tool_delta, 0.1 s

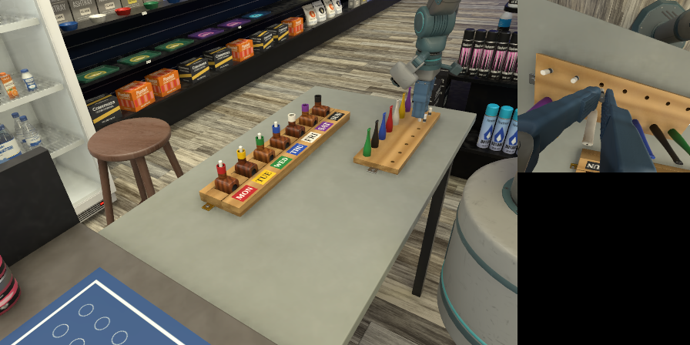R 418 490 1000, 0 100 0, -60 0 -80, 7. Base. Camera 559, -4 55 84, 100 8 0

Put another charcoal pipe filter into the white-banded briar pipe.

R484511453500500500493 B500500500
